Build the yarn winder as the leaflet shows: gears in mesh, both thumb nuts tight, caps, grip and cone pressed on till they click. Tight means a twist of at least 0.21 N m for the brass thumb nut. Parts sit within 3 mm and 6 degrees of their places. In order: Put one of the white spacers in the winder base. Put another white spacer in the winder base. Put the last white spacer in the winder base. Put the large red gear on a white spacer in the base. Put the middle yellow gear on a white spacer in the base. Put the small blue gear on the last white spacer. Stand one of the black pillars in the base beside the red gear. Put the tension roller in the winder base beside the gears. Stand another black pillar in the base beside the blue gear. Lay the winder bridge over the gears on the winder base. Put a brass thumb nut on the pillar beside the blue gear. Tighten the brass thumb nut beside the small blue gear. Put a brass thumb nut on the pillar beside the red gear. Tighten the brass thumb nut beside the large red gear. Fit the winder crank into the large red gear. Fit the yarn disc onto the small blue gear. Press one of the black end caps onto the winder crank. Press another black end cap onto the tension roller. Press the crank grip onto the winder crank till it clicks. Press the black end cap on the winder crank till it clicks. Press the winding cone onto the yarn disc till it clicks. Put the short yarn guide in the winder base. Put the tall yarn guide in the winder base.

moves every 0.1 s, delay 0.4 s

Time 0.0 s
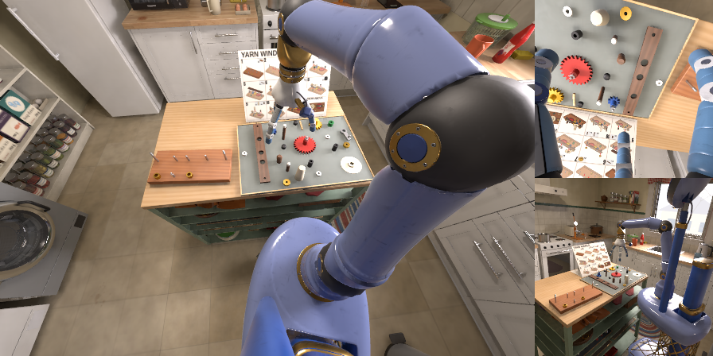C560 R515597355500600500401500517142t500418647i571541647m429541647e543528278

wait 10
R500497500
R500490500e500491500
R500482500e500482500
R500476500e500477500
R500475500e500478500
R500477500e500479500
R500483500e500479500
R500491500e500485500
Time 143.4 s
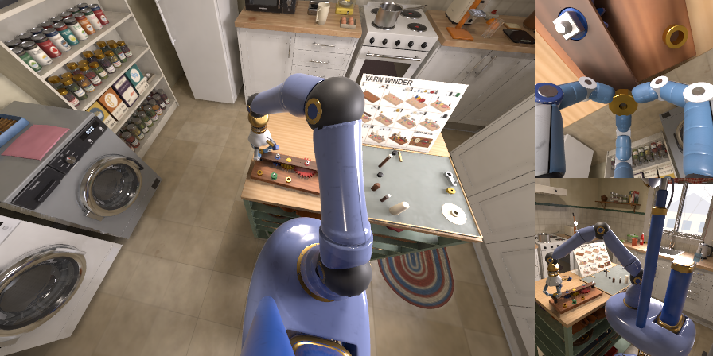C560 R493657373499600500401499484022t500481631i516509631m483509631e530549315

R500499500500562500500
R500499500500562500500e481501493
R500499500500562500500
R500499500500562500500
R500499500500562500500
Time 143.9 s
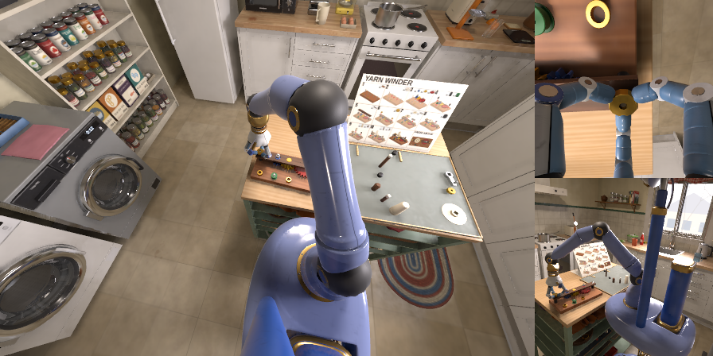C560 R493657373500600500443500582022t500481631i516509631m483509631e522549311

R500499500500562500500
R500499499500562500500
R500499499500561500500
R500499499500562500500
R499499499500562500500
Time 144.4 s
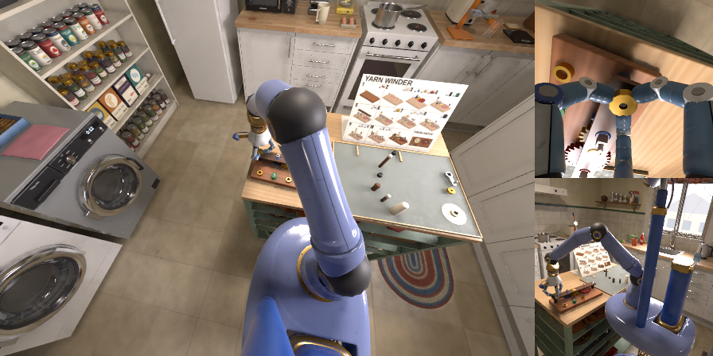C560 R493657373500600500549500587022t500481631i516509631m483509631e513550308

R499499499501562500500
R499499499500562500500e481507491
R499499499500562500500
R499499499500561500500
R499499499500557500500t500513491i478491484m522486481
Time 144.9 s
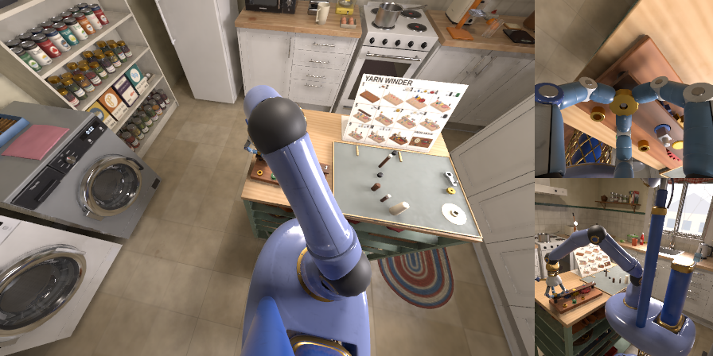C560 R493657373500600499600500494022t500481631i516509631m483510631e505552305

R498499499500537500500
hold
R498499499500502500500
hold
Rt500510494i483493489m517489487
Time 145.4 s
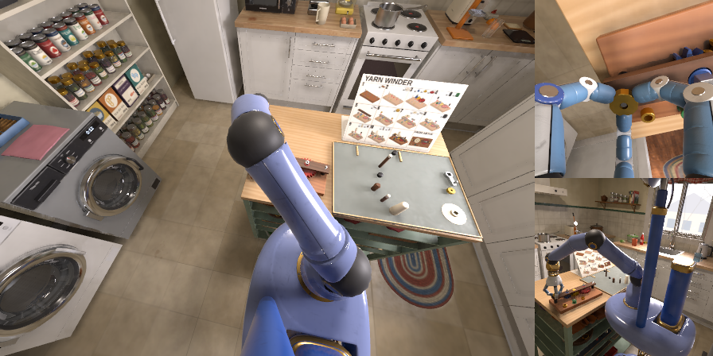C560 R493657373500600500540500408022t500481631i517509631m484510631e496556301

Rt500504498i493497497m507496496
Rt500499500i499500500m501500500
Ri500500499m499500500
Rt500499499i500500499m499501499
Rt500498499i500500499m498501499
Rt500495500i502502499m495502500
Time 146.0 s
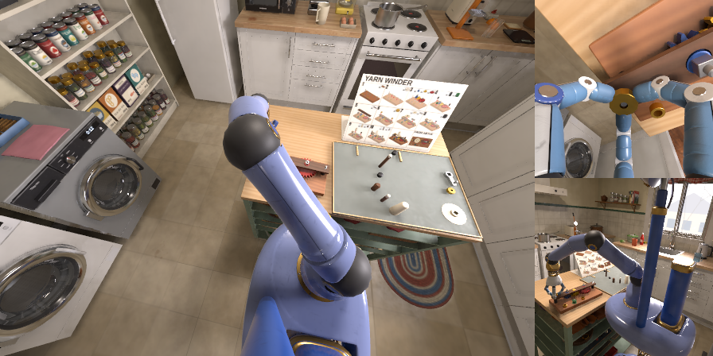C560 R493657373500600500527501404023t500480632i518509632m483509632e495556301

Rt500494501i503503500m496502501
Rt500497501m497502501
R501500500t500499501
R501500500500496500500m499501501
R501500500500475499500
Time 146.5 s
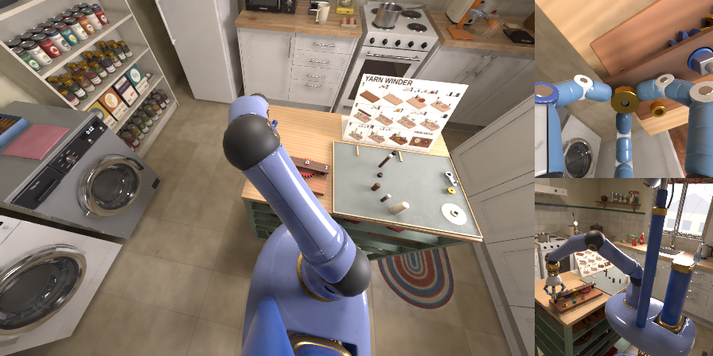C560 R493657373500600500528501404032t500476631i521511632m480511631e495556301

R501500500500453499500
R501500500500441500500
R501499500500439500500
R501499499500438500500
R501499499500437500500
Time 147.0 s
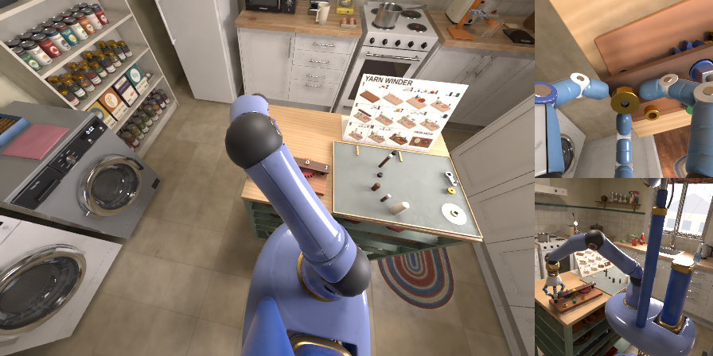C560 R493657373500600500550500413037t500474633i523513632m478513633e496556301

R501500500500438500500
R501499501500439500500
R500499500500438500500
R500500500500438500500e513497505
R500500500500438500500
